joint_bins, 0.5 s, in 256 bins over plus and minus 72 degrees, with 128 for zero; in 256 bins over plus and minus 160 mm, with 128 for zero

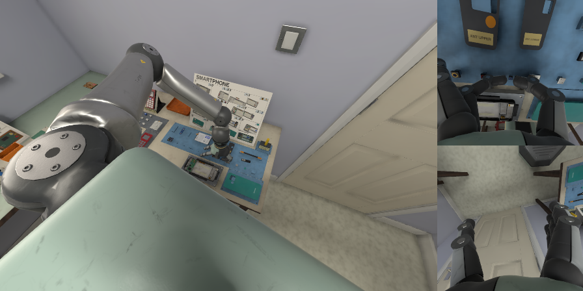R joints -2 132 14 120 -74 41 42, 396 -399 1214, 0 0 -100, 0 100 0, 126, tips 0 -75 145, 23 74 147, 0 74 147, -23 74 147. L joints 87 41 -126 111 -54 -15 -104, 414 223 792, 0 -1 -100, 18 -98 1, 9, tips 0 14 129, 23 -103 129, 0 -13 130, -23 -103 129. Torso joints 789. Base. Head 33 58. Camera 112 37 1501, 44 29 -85, 55 -84 0

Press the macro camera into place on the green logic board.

128 128 128 128 128 128 128 255 128 128 128 128 128 128 128 128 128 128 128 128 128 128 128 128 128 128 128 0 128 126 128 128 128 128 128 131 128 128 128 128 128 128 128 128 128 128
